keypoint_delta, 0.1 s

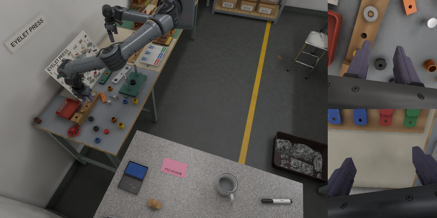R -427 984 1371, 0 100 0, -12 0 -99, 94. L -513 1001 766, 2 99 11, 99 0 -15, 40. Base. Camera 1919, -3 83 56, 100 4 0

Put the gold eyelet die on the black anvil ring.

R500500500 L485507493498501490499501497 B500500500
